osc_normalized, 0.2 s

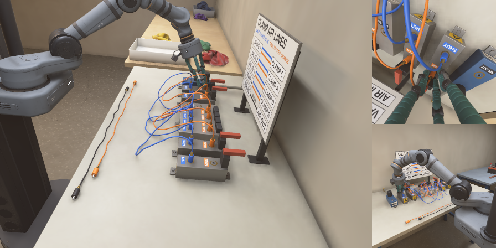R 704 288 898, 44 -13 -89, -84 30 -46, 28. Base. Camera 602 -795 1362, 3 84 -54, 100 2 10

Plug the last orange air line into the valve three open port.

[-0.001, 0.000, 0.010, 0.000, 0.000, 0.000, 0.56, 0.000, 0.000, 0.000]
